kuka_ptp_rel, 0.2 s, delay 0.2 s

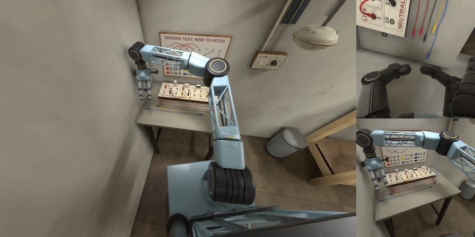R joints 12 74 89 78 -76 91 -109, 770 345 177, 4 0 -100, -100 7 -4, 20, tips 0 -23 158, 30 124 157, 0 21 160, -30 124 157. Torso joints 444. Base. Camera 13 195 786, 58 -7 -81, -12 -99 0

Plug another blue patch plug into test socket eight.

PTP_REL {A1 0.65, A2 2.27, A3 -1.69, A4 3.12, A5 -1.47, A6 -3.72, A7 4.22}
